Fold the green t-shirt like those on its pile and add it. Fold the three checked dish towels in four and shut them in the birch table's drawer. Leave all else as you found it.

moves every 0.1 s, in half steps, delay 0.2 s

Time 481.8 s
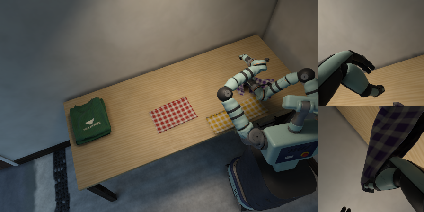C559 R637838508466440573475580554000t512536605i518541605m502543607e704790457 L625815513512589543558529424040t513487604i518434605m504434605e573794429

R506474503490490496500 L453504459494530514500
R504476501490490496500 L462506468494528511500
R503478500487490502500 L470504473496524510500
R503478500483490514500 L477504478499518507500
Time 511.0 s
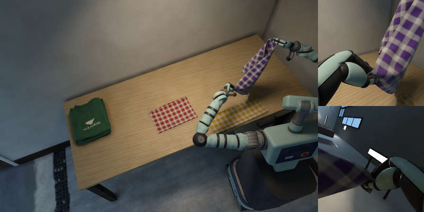C559 R655758502419501558460426445000t512536605i518541605m502542607e762797458 L604829468572567518510516402000t513465604i518460605m503464604e539829376

R524506504472512495500 L484464502507498521500
R524510504473512496500 L487466502509500520500
R524514507473514496500 L487466502509500520500e507466501
R524516507472514495500 L489466503509498520500e508464500
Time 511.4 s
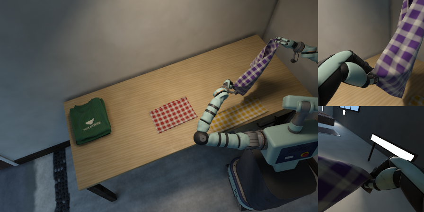C559 R660761504425517564453418466000t512536605i518541605m502542607e767798456 L600822469561576523508523403000t513465604i518460605m503465604e540821376

R526514508473514496500 L490468504507498521500e507468504
R525516505473512496500 L492470500507498521500e506478508
R524516504473512496500 L493470499509498520500e503488511
R525520503473514496500 L493470501507498518500
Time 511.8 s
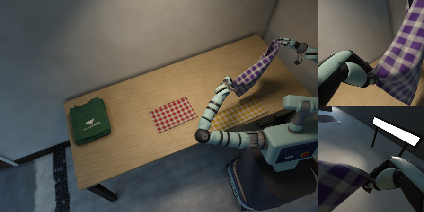C559 R666766506432533565448415489000t512536605i518541605m502542607e769803457 L598816471548583528505529405000t512464604i518460605m504465604e542814377

R527524501473516496500 L493470501507498518500
R528530500472516495500 L494472503509498517500
R530532496473514493500 L494474503509500517500
R531534491475514495500 L496474501507500518500
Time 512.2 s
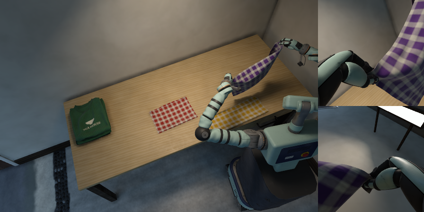C559 R672772507441549564446417513000t512537605i518541605m502542607e773802454 L595810472536587534502535406000t512464604i518459605m504465604e542814381

R532536490473516496500 L497474503507498518500
R531538488473516496500 L499476504509498517500
R530538487473514493500 L499478504509498517500
R528538483474514492500 L499480501507498516500
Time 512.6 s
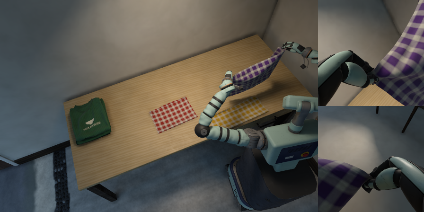C559 R679781505449563559446424535000t512537605i518542605m502542607e777802450 L594805473524589539497541409000t512464604i518459605m504465604e542815386

R528538480473514490500 L499482501509496514500
R528540474473514490500 L501484501509496514500
R528540469474514489500 L501484501509498514500
R528542466474514489500 L500486503510498513500
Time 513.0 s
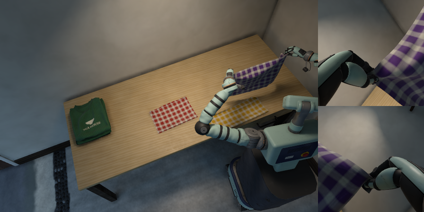C559 R685791501460577550446436555000t512537605i518542605m502542607e781800445 L593802475513589544494545411000t512464604i518459605m504465604e543815390

R527540464477514489500 L501488501510498513500
R517522477484508493500 L501492499506498508500
R506506491
hold
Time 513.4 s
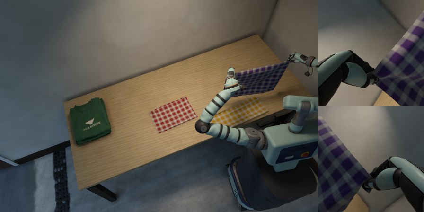C559 R690800495469586540448449568000t512537605i518542605m502542607e783800442 L593800475505587550492550414000t512464604i518459605m503464604e543814392

hold
hold
hold
hold
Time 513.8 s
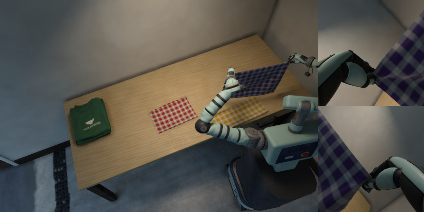C559 R690800495469587539447450569000t512537605i518542605m502542607e783800442 L593800476505587550492550414000t512464604i518459605m503464604e543814392

R500494500 L500498497
hold
hold
hold
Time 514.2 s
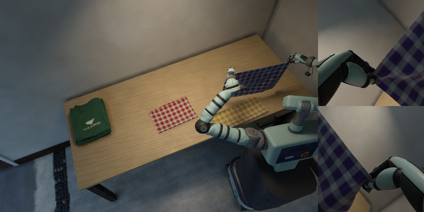C559 R690800495469587539447450569000t512537605i518542605m502542607e783799442 L593800475505587550492550414000t512464604i518459605m503464604e543814391

hold
hold
hold
hold
